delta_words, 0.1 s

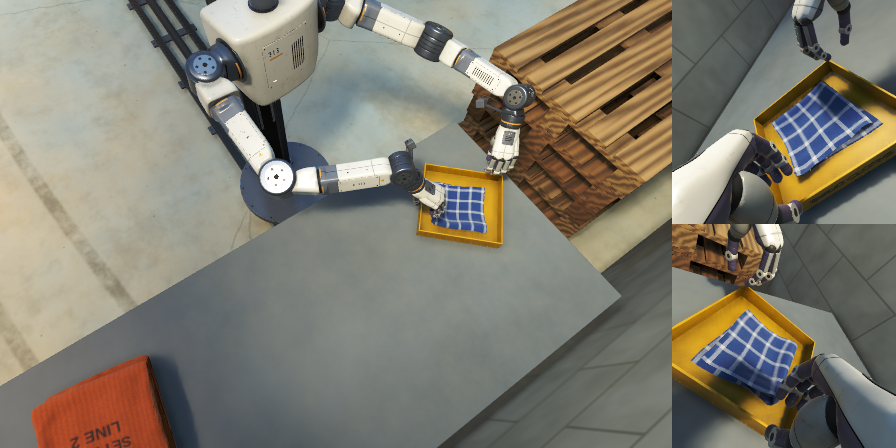R 292 1108 558, 0 100 -1, 99 0 -16, 29, tips 16 25 125, 21 68 125, 4 68 125, -12 69 122, -27 70 109. L 510 1108 704, 0 100 0, 16 0 99, 28, tips 15 -25 125, 21 -69 125, 4 -68 125, -13 -69 122, -28 -71 110. Base. Camera 2006, 2 91 40, 100 -2 0

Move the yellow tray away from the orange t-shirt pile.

R left 4 up 4 near 1 tipright 1 open 23t499483500i500518500m500516500r500518500l500518500 L left 3 up 3 away 1 ccw 1 open 23t500518500i500483500m500484500r500484500l500483500
